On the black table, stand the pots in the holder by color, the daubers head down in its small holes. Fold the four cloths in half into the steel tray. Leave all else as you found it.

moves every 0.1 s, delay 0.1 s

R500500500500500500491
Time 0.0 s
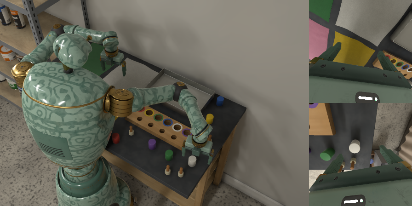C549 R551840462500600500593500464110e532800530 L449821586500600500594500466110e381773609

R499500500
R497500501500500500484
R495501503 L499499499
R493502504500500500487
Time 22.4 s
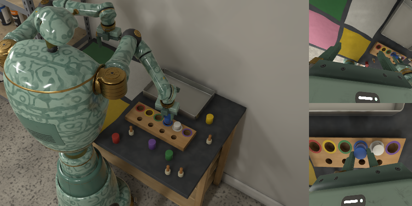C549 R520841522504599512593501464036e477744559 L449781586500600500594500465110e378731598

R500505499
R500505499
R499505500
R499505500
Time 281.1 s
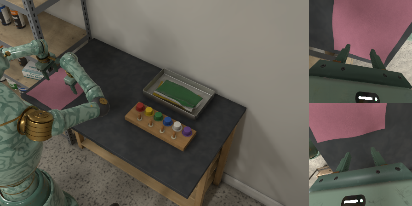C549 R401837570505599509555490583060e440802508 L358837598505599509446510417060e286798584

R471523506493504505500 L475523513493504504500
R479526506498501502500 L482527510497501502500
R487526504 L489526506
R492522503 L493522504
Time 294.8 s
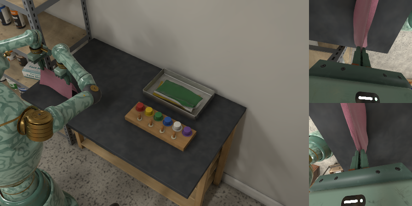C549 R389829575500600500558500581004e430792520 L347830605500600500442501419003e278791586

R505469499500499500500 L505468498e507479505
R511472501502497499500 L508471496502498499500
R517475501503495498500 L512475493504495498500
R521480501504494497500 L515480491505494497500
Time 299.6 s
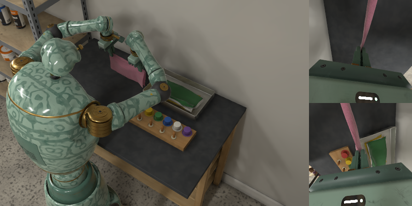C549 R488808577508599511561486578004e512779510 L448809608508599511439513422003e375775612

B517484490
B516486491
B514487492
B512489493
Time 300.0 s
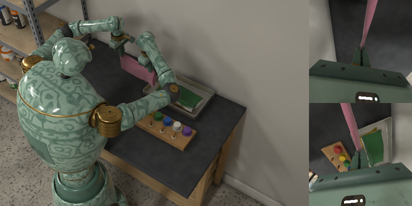C549 R500808576509599510564486576004e522779508 L461809608508599511437514424003e388775614

B511490494
B509492495
B507494496
B504496497
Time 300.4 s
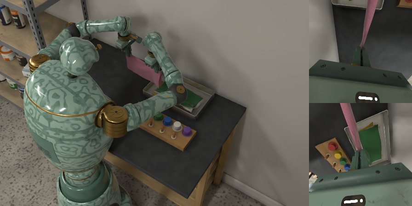C549 R508808575509599510565486575004e529779507 L470809608509599510435514425003e397775615

B502498499
hold
hold
hold
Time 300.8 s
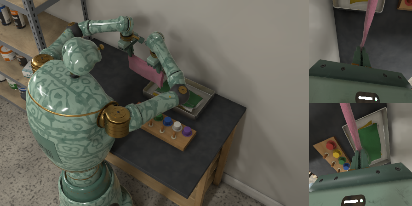C549 R510808574509599510565486574004e531779506 L472809607509599510435514425003e399775615

hold
hold
hold
hold
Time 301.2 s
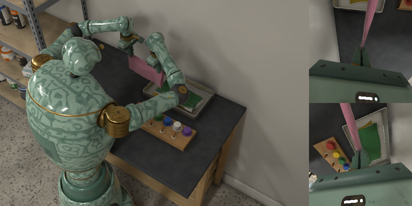C549 R510808574509599510565486574004e531779506 L472809607509599510435514425003e399775615

hold
hold
hold
R504499499501500499500 L504499499501500499500
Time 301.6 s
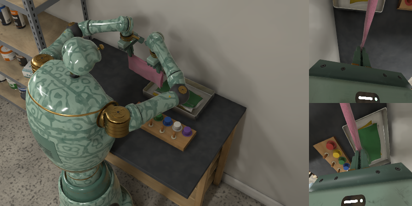C549 R510808574509599510565486574004e531779506 L471809607509599510435514425003e399775615

R509499499502499499500 L508499498
R514500499502499498500 L513499498502499498500
R518500499503499498500 L516499498504499497500
R522500499504499497500 L520500497505499497500
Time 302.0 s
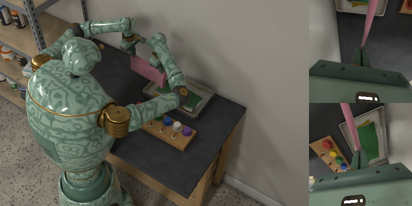C549 R514808574511599513564483575004e531780505 L476809607511599512436516425003e401775614

R526500499505498496500 L524500496505498496500
R530500498505498495500 L529499496505498496500
R533499498506498495500e503518488 L531499496506498495500
R534499499506497495500e502520488 L532499495507498495500
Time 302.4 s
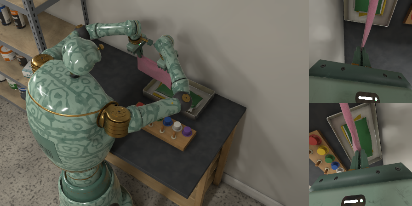C549 R526808574516597520561475575004e534784500 L486809606515597520439525425003e409776611

R534500499506497495500 L532499495507498494500
R534500499507498495500 L533499496506497494500
R535500499507498495500 L533499496506497495500
R534500500506498494500 L533500496507498495500
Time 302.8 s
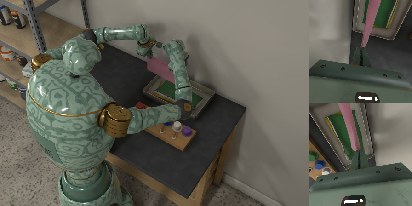C549 R540808573521593529557464574004e534791495 L500809604521594528444535425003e420777605

R534500501506498494500 L532501498507498494500
R534501504507499495500 L532502501507499494500
R533502505507499495500 L533502503507499495500
R533503506507499495500 L533503505507499495500
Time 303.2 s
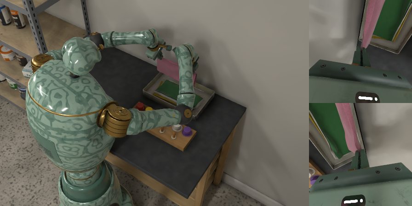C549 R555809574527589538552454572004e534796492 L513809604526589538448546428003e429778598

R532504507507499495500 L532504506507499494500
R528507508506500495500 L528507507507500495500
R523510507505500496500 L523510506506500496500
R515513506504500497500 L516513505503500497500
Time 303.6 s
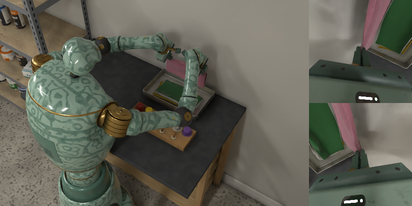C549 R568811577532584545548445568004e534798490 L526812606531583546452555432003e437778589

R509515505 L510515504
R503516504 L504515503
R501514502 L502513502
R500510501 L501510501
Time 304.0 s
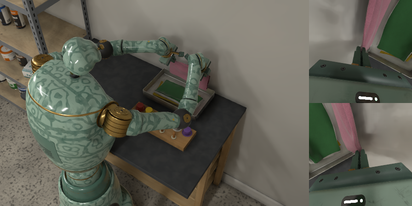C549 R572818579533582547547443567004e533801490 L530818608532582547453557433003e440780585

R500506501 L500507500
R499503500 L500504500
R499501500
hold
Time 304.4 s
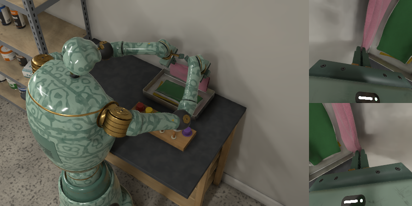C549 R572820579533582547547442567004e533802489 L530821608532582547453557433003e440782584

hold
L499499500
hold
hold
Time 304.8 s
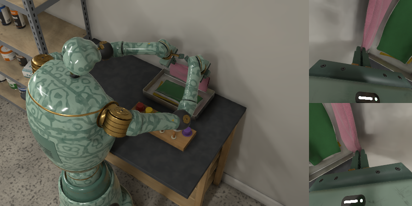C549 R572821579533582547547442567004e533803489 L530821608532582547453557433003e440782584

R500498500
hold
hold
hold
hold
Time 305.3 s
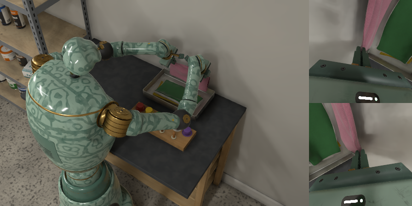C549 R572820579533582547547442567004e533802490 L530821608532582547453557433003e440782584

hold
R499501499 L499501499500500499500
R498503498500499501500 L498503498
R497505497 L497505497
R497506496500500500500 L497507496
R497508495 L497509496
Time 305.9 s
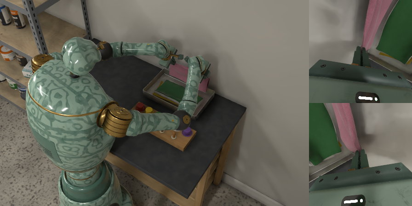C549 R571822579532582547547443567004e533803489 L530822607533582547453557433003e439783585

R496510495 L496510495
R495511493 L495510493
R494510491 L493510492
R493510490 L492510490
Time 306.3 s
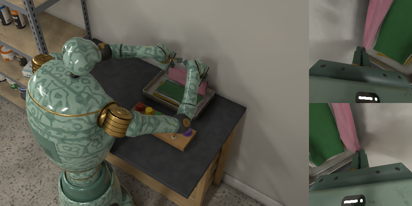C549 R570826577533582547547443567004e532806486 L528827605533582547453557433003e438786586

R492509490 L493509489
R492509489 L492509490
R492509489e497510489 L492509490
R492509489 L492509489
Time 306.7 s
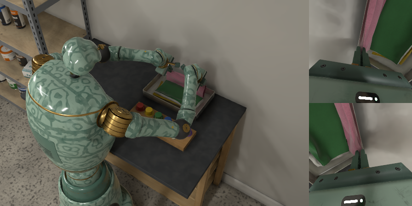C549 R567830572533582547547443567004e532809480 L525831601533582547453558433003e436790588

R492509489 L492509489
R492508489 L492508489
R492508489 L492508489
R492509489 L492509489
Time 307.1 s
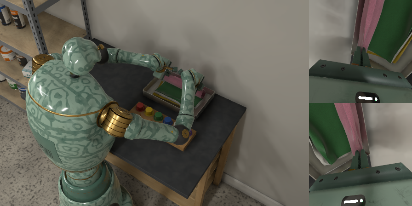C549 R564834568533582547547442567004e531813476 L522835597534582547453558433003e434793589

R492509489 L492509489
R492508489 L492508489
R492508489 L492508489
R493508489 L492509490
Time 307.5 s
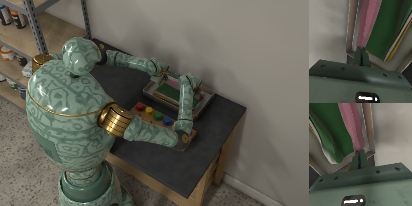C549 R560838563533582547547443567004e530815470 L519838592534582547453558433003e432796589

R492509489 L492509490
R492509489 L492509489
R492509489 L492508489
R493508489 L492508489
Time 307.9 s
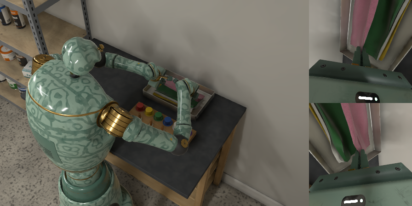C549 R557841559533582547547443567004e530817465 L516842588534582547453558433003e430799589

R493508489 L493508490
R493507490 L493508491
R493506491 L494507492
R494506492 L494506492
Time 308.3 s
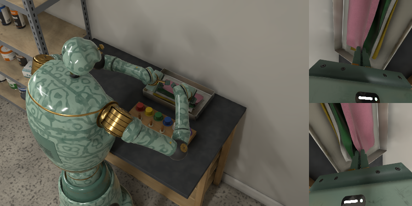C549 R554845555533582547547443567004e529819460 L513846584534582547453558433003e429802589

R496505493 L495504493
R496504495 L496503495
R497503496 L497503496
hold
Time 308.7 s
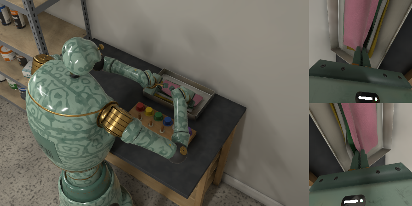C549 R552847552533582547547443567004e528820456 L511848581534582547453558433003e428804588

hold
hold
hold
R499499500500500500514 L499499500500500500515
hold
